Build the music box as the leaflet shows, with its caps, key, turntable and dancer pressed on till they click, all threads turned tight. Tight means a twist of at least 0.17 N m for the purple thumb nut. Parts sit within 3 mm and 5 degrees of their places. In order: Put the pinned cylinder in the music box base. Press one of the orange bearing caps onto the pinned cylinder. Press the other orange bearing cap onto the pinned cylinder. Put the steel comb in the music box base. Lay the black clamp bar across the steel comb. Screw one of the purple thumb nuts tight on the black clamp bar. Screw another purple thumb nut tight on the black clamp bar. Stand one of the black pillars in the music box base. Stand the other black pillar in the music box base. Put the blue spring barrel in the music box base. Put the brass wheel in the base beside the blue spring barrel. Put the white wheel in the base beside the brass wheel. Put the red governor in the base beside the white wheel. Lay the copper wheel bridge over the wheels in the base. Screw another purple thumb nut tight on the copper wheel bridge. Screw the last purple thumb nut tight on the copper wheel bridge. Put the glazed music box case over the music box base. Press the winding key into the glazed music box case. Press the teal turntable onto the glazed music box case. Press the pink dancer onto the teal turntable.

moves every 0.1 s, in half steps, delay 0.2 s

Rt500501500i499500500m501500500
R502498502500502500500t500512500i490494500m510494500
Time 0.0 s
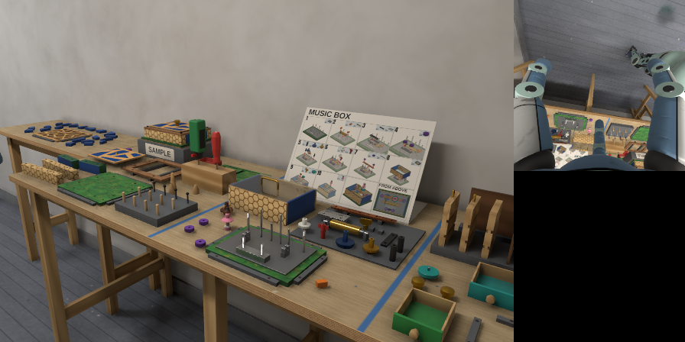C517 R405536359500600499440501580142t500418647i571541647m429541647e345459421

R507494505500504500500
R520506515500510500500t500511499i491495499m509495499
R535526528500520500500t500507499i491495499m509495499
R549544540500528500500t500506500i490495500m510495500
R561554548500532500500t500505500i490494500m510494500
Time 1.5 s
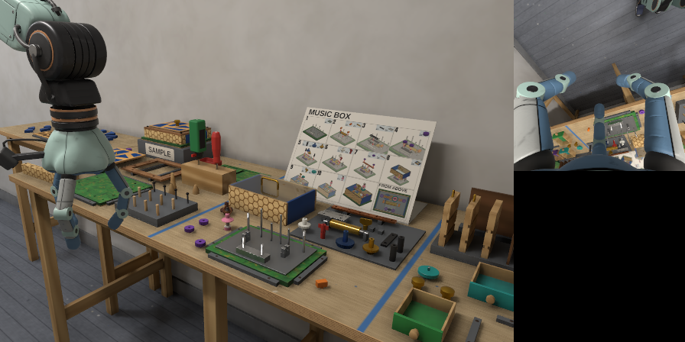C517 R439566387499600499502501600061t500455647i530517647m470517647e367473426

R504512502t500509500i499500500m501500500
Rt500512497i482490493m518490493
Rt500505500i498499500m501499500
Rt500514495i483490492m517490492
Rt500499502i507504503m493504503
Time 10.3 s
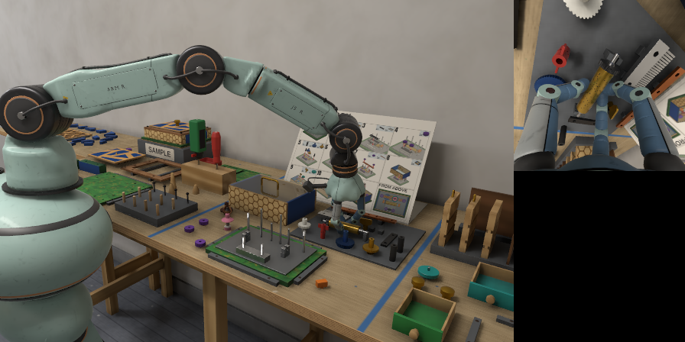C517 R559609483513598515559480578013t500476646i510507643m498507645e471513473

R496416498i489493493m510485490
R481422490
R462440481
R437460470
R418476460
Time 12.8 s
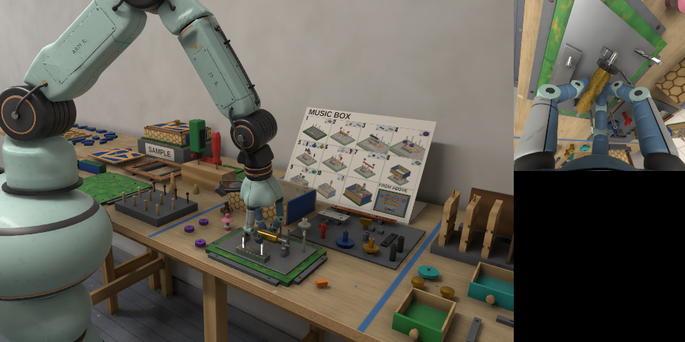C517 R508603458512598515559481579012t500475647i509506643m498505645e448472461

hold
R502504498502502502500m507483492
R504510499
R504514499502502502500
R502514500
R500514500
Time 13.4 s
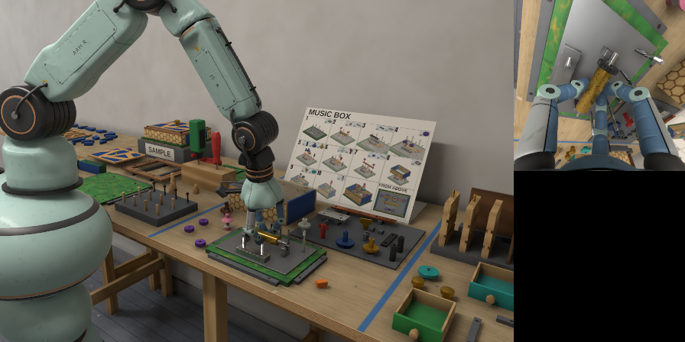C517 R508604458511598516560480578012t500475647i509506643m498505645e449474461

R500512500
hold
R500502500
Rt501518492i491493494m506483492
hold
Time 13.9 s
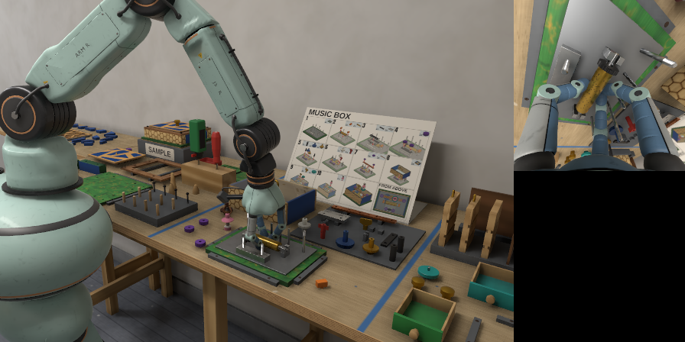C517 R508607458511598516560480578012t500475647i509506643m497505646e451476461

Rt500514494i493494495m507491494
Rt500505498i498498498m502495498
Rt500499500i501501500m499500500
Rt500497500i502501500m497501500
Rt500495500i504502500m495502500
Rt500490500i511505502m479509500
Rt500489500i515507503m475509499
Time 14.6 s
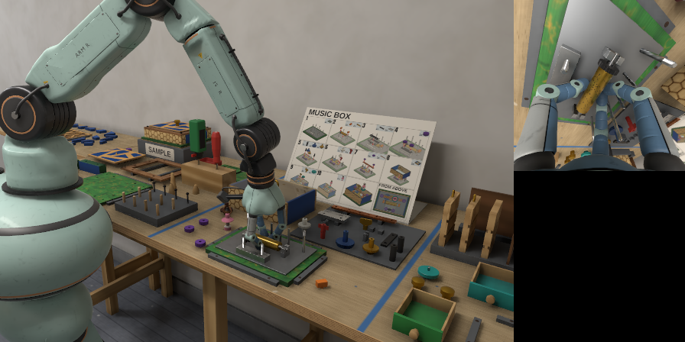C517 R508607458511598516560481578015t500474647i511508643m496507646e451476461

Rt500490501i511505503m481507500
R500498500t500492501m493502501
R500484500t500501501i502502501m500500501
R502462500t500503501
R507434495
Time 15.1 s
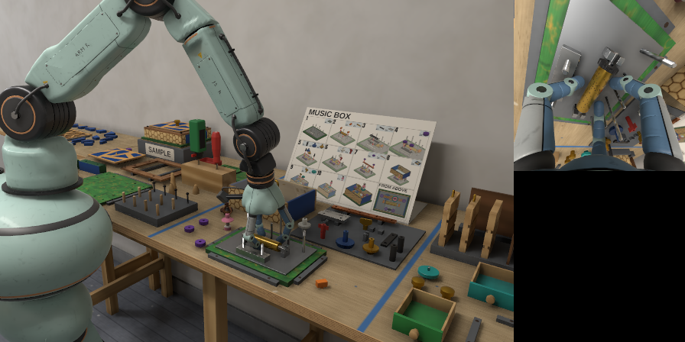C517 R508607458511598516560481578043t500466646i523512646m474514646e451476461

R512422487500498500500t500505500
R519434476498488500500t500504498i494498498m506497498
R529458463496474500500t500510497i487493495m514492495
R545484443494454499500t500501500i501501500m500501500
R557502426494436499500i505503502
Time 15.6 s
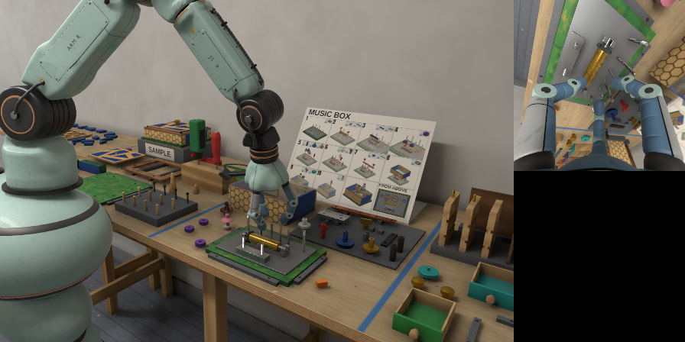C517 R511590454510598516555481582036t500472646i522512646m478513646e445469460

R565514417494430499500m492505503
R567520414494432499500
R565522417496436500500
R558522424498442500500
R543518443498456498500
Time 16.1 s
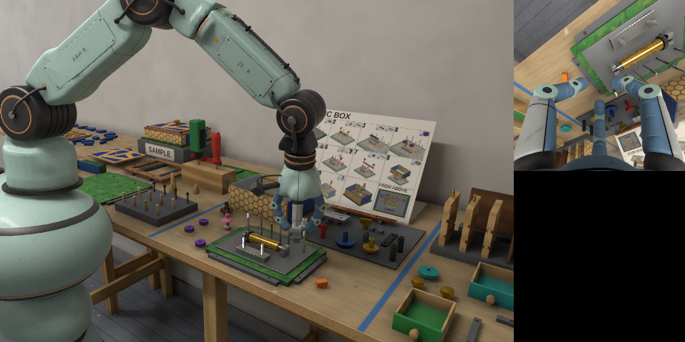C517 R527592434501599514500486599039t500472646i524514647m476514646e457487448

R531514461498470498500
R519514478498482498500
R509514491
R502508496
R500504500500500500500
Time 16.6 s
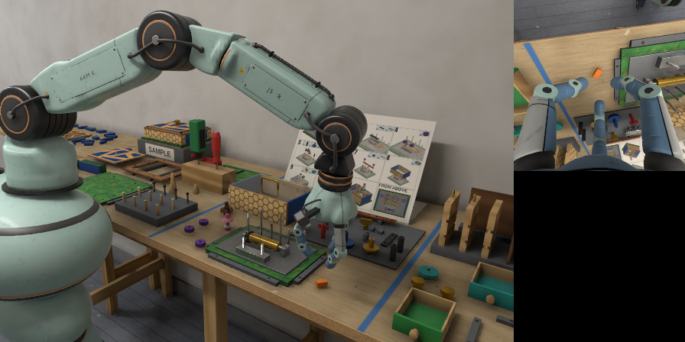C517 R535596422497599513470487594040t500472646i524514647m476514647e463500442

hold
hold
hold
R500512500500502500500t500501499i498499499m502498499
R500526500500504500500t500506498i492495497m508495497
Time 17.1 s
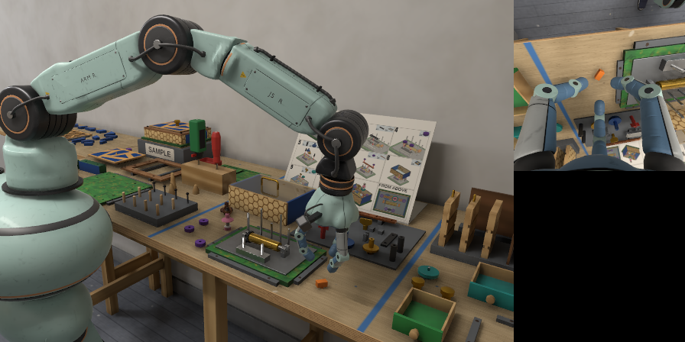C517 R536597422497599513469487594040t500472646i524514647m476514647e463501442

R500538500500506500500t500501500i497498499m503498499
R500542500500506500500t500506498i492495497m508496497
R500540500500504500500t500501502i501501502m499501502
R500536500500504500500t500502500i497498500m503498500
R500530500t500499501i503502502m497501502
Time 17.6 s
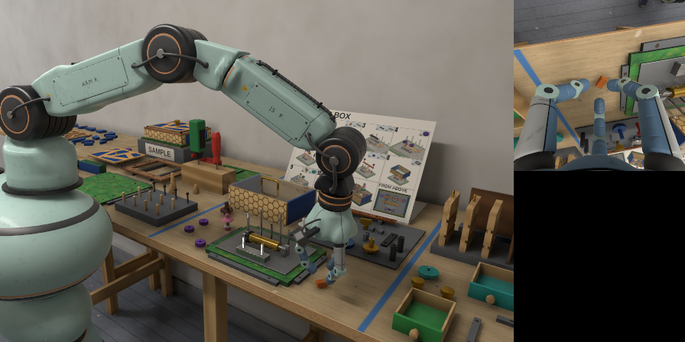C517 R536607422497599513474487596026t500478645i517510644m483510644e465506441

R500524500t500499501m498501501
R500512500t500499501
R500504500
hold
hold
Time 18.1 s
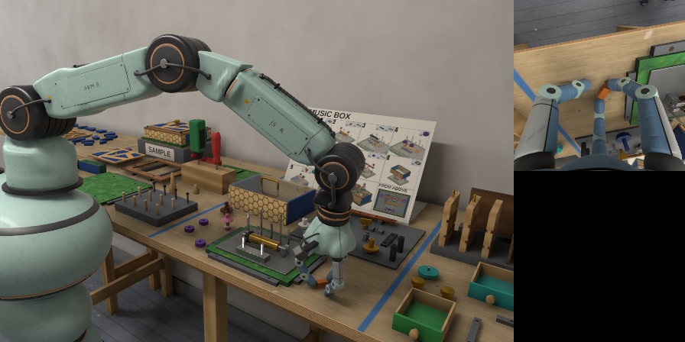C517 R536612422498599513475487596030t500477647i520511646m480512646e466509441

Rt500505500i496498500m504498500
hold
Rt500505500m504498500
Rt500505500i501500500m499500500
Rt500505500i501501500m499500500
Rt500505500
Rt500505500
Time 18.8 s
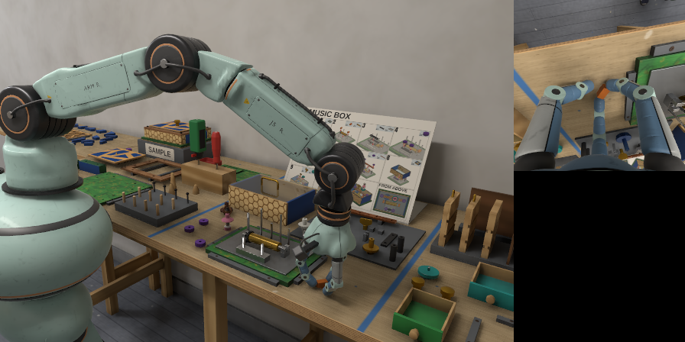C517 R536612422498599513475487596023t500482647i518510647m482510647e466509441

Rt500505500m501500500
Rt500505500
Rt500505500
Rt500505500
Rt500501499i497498499m503498499
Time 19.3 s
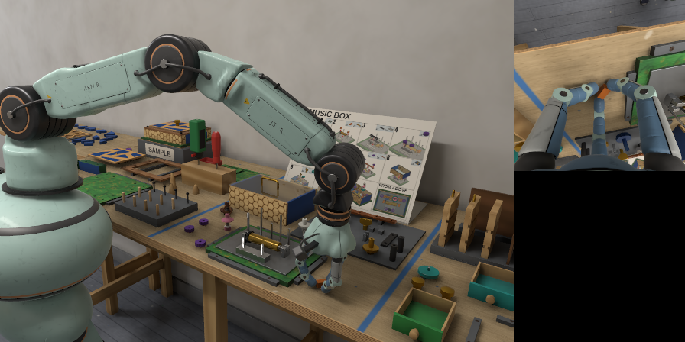C517 R536612422498599513475487596019t500491647i519511647m482510647e466509441

Rt500503497i493496497m507496497
Rt500505496i489494495m511494495
Rt500506496i489494495m511494495
Rm510495495
Rm510496495
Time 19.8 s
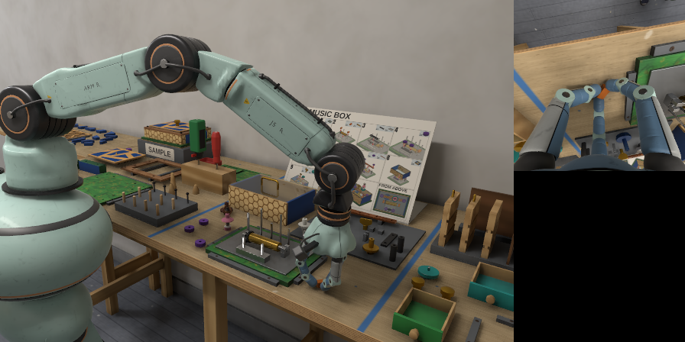C517 R536612422498599513475487596013t500494645i517509646m483508646e466509441

Ri490496496
hold
Rt500505498
hold
R500490500
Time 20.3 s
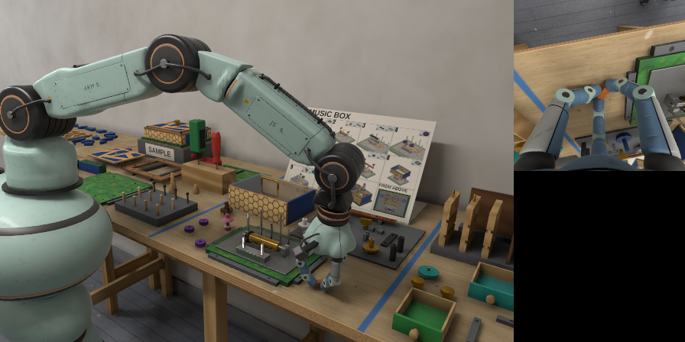C517 R536612422498599513475487596012t500495645i517509646m484508646e466509441

R500474500
R500452500
R500434500
R493436507498510502500
R481454520496530503500
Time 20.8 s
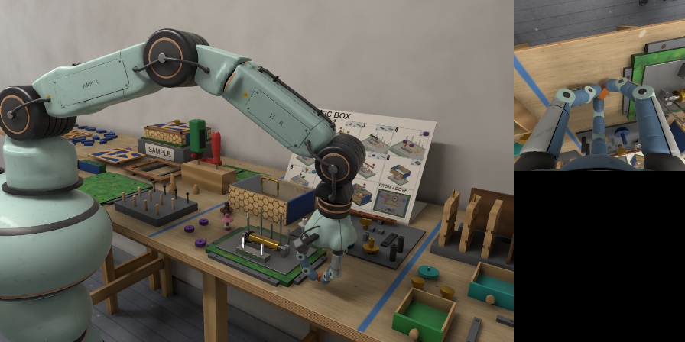C517 R536606422498599513475487596012t500495645i517509646m484508646e465506441

R470474533496550503500
R460482544494568503500
R454486547494578503500
R451486550494580503500
R451486550494582503500
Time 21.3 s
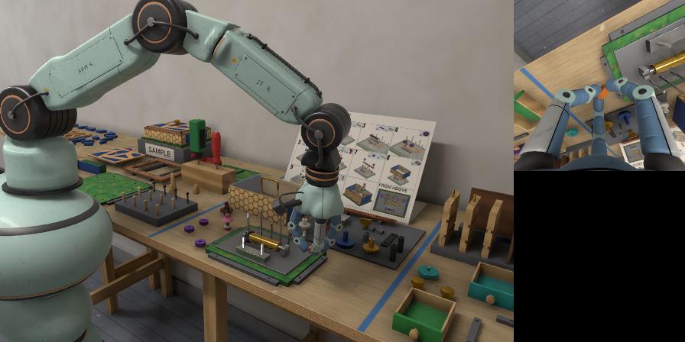C517 R530595428500600510510490599012t500495645i517509646m484508646e459490447

R453488551494580501500
R453488551496580500500
R451488550498582500500
R451486550498582500500
R454486549498580498500
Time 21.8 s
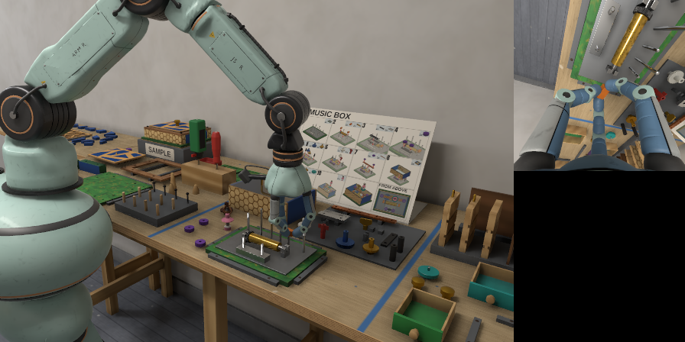C517 R516591443505600503580494560012t500495645i517509646m484508646e447472459

R453488551499582496500
R451488550499582494500
R454488549501582494500
R456490547501580494500
R463496540501572494500
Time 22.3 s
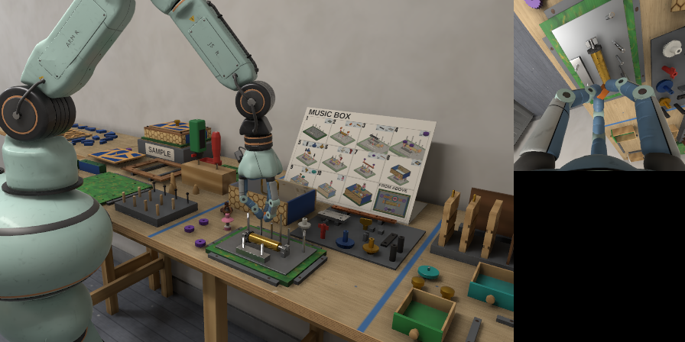C517 R504588455509600497600491496012t500495645i517509646m484508646e439464467

R472504529501558494500
R482516518502538496500
R486528514502518498500
R491538509i489496495m510497496
R495544505
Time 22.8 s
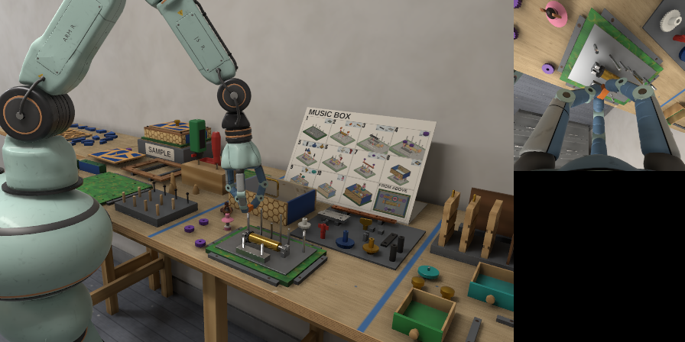C517 R495589464511599492581486443012t500495645i517509646m484508646e434459473

R498544502
R500536500
R502524500
R504512500
Ri489499495
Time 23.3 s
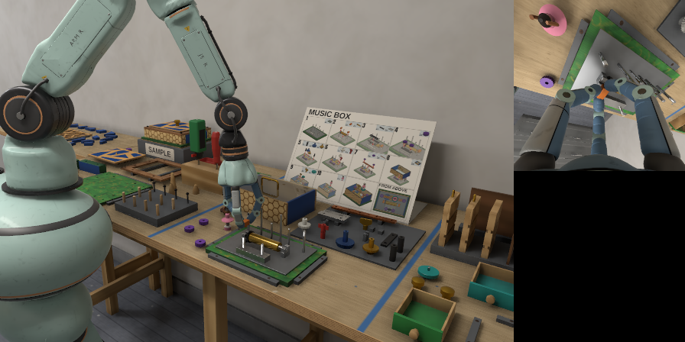C517 R494599466511599493579486441012t500495645i517508646m484508646e440464474

hold
hold
hold
R506504497495504495500
R506508497491506491500i489500496m510495495
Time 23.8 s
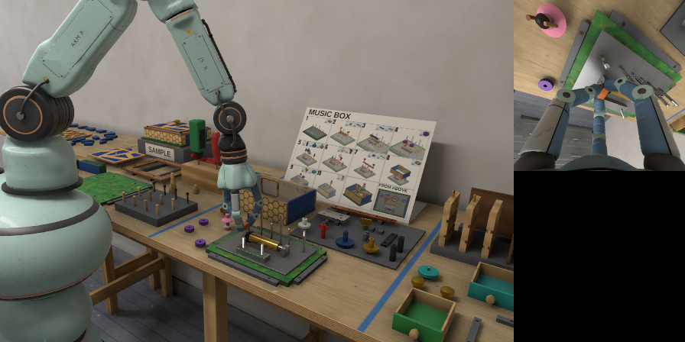C517 R494600466512599493580486441012t500495645i517507645m484509646e440465474

R506510499489508489500
R508510501488508486500
R508510501493506491500
R506510501
R504508499498502500500i488500495m510494495
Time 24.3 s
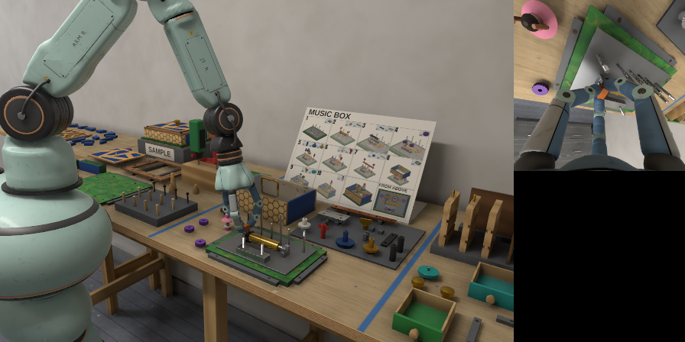C517 R494602466521597485575474439012t500495645i517507645m484509646e440465477

hold
Rt500504498m511498496
hold
Rt500503498i492499497m509499497
Rt500501499i497500499m503499499
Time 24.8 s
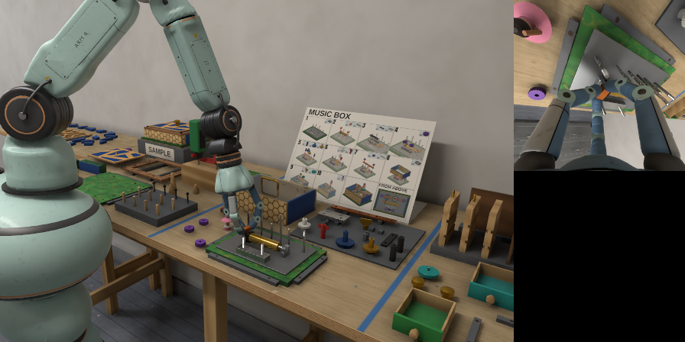C517 R495603466522596483574472439011t500495645i516509645m483506646e441466477

Rt500499500i501501500m499500500
Rt500497500i503502500m497501500
Rt500495500i504503500m496503500
Rt500483501i508507501m493507500
Ri510509501m496506500
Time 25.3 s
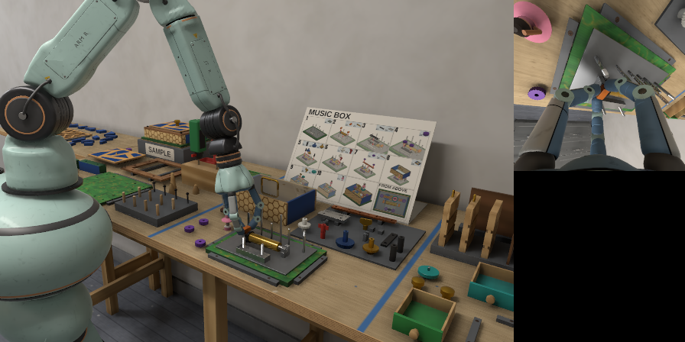C517 R495603466523596483574472439016t500492645i517507645m480507646e441466477

Rt500489501i512511502m500503501
R504500499500498502500i511511502m504500501
R506494499500488502500i511512502
R506490497502476500500i511513502
R506486497502464500500i510513502
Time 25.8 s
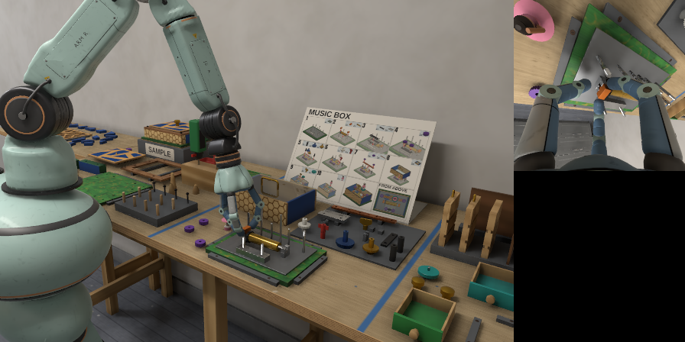C517 R494603466522596483575472441032t500477646i522509645m478512647e441466477

R507484495500458504500i508513502
R507488493501462510500i503508501
R509492495502470518500i500505501
R510494497503474523500i498503501
R513492496507470525500i497501501
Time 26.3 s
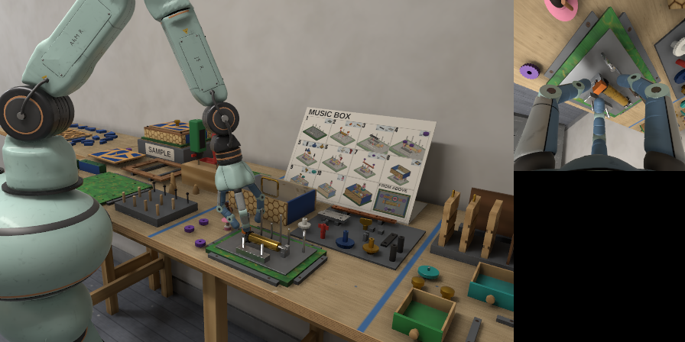C517 R495600465520598492593479470039t500477646i532520647m480511647e439464474

R511492495509468527500i496500501
R509494495507474521500i496499500
R506496499504484513500i496498499
R502498498501492506500i497497499
Ri498496499
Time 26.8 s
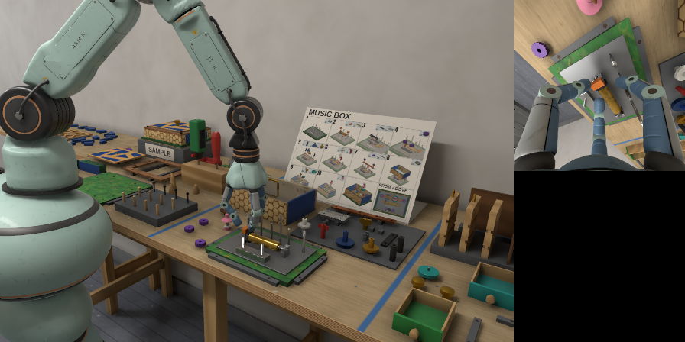C517 R497598464502600499600498491037t500477646i528520648m480511647e443467471

Ri496495499
Ri494494500
Rt500504501i496496500m505497500
Ri496497500
Rt500505500i495497500m505497500
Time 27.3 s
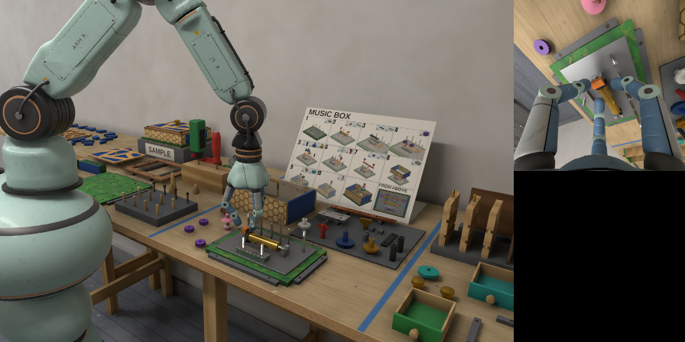C517 R497598464500600499600500493030t500478646i522513647m481511647e443467470

Rt500506500i495497500m505497500
Rt500506500i495497500m505497500
Rt500505500i495497500m505497500
Rt500506500i495497500m505497500
Rt500506500i495497500m505497500
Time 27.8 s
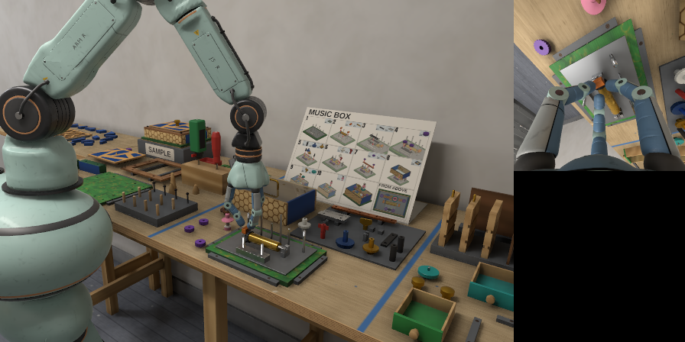C517 R497598464500600499600500493014t500486647i516509647m489506647e443467470

Rt500506499i495497499m506497499
Rt500506499i495497499m505497499
Rt500504500i495497500
R500508500i496497500
R500516500i495497500
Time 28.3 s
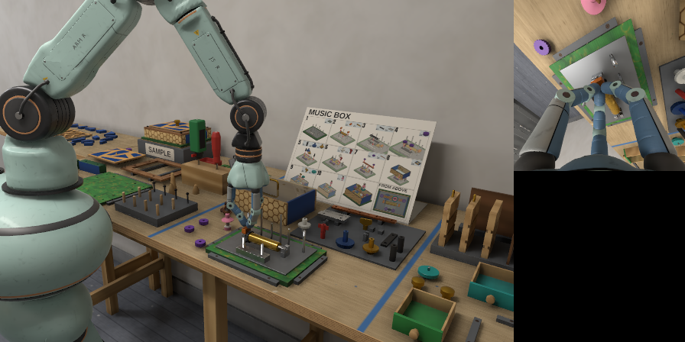C517 R497598464500600499600500493001t500493647i509505647m494504647e443467470

R500520500t500504498i496498498m505496497
R500528500t500522486i474485480m527483478
R502534500t500536470i461477455m542475452
R504536500t500542459i456474438m545473434
R504536500t500540461i457474440
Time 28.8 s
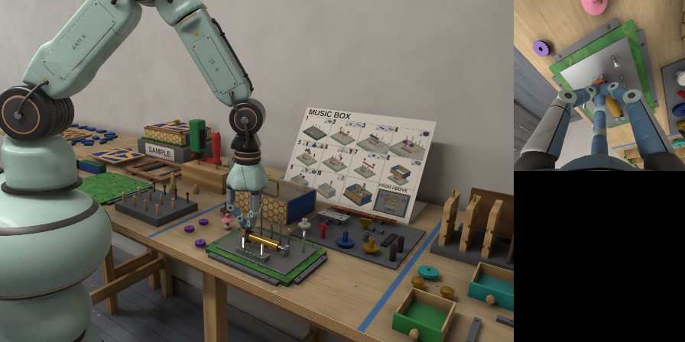C517 R497600464500600499600499493000t500495646i506504646m495505647e444468470

Ri458474441
Rt500539463i458474442m544472435
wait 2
R504516500t500538465i459475445m544472438
R504496500t500526479i468480466m534478461
R502464502t500500496i494495492m508493490
R497434508t500482501i514506501m486506499
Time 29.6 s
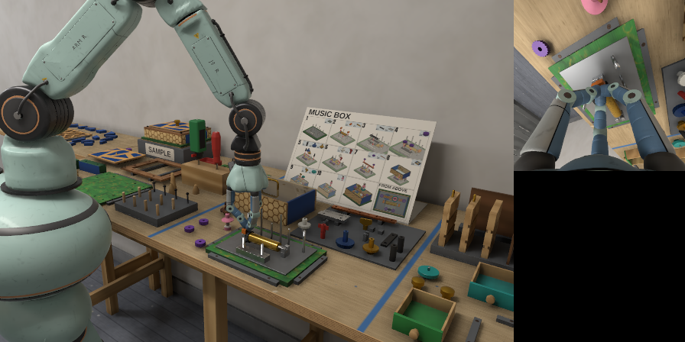C517 R497600464500600499600500493000t500497645i505504645m496505647e444468470

R485438526500498500500t500482502i515508502m484508501
R474460547500494500500t500485503
R465482570500488500500
R457496585500486500500
R452504593500486500500
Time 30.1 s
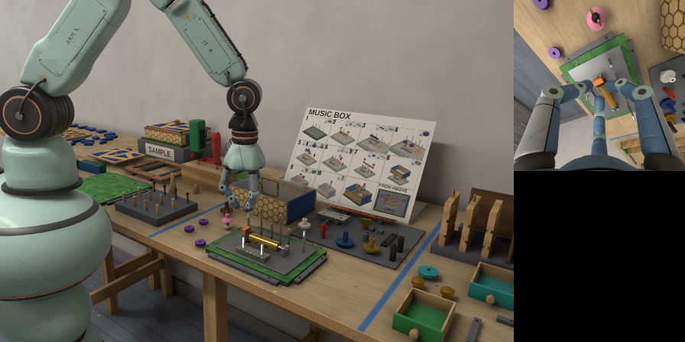C517 R493588472501600499600499496027t500478646i519510646m481511646e434460475

R450504593500486500500
R455504589502488500500
R458504581502488502500
R466504564502490502500
R479504544502494500500
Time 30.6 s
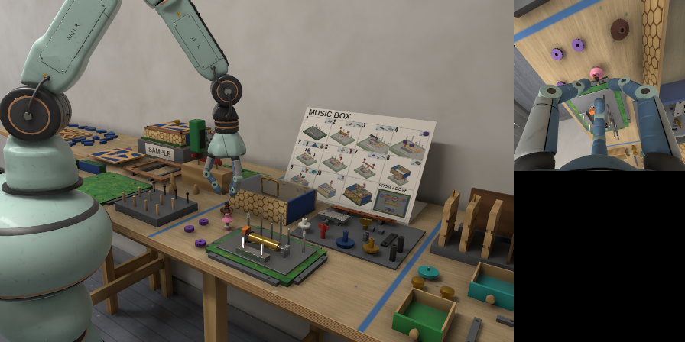C517 R482588494501600499600499508031t500477647i520511646m480512647e428458484

R487510525
R495514511
R498510504
hold
R500500500500498500500
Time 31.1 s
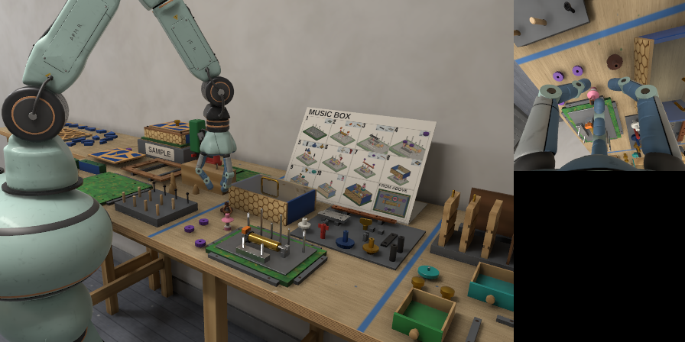C517 R476590505501600500599499513031t500477647i520511646m480512647e427458489

hold
hold
B500502500
B500505500
R498500500 B500509500
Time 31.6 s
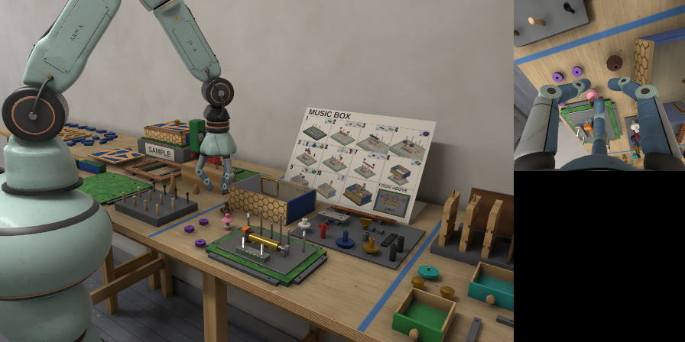C517 R476591505501600500599499514031t500477647i520511646m480512647e427458489

B501513500
B501516500
B502519500
B502523500
B502526500
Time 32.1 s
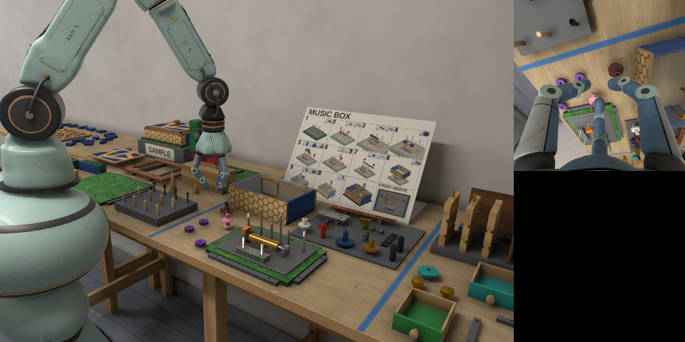C517 R472591509501600500599499514031t500477647i520511646m480512647e421458494

B502529500
B502530500
B502533501
B502535501
B503536500
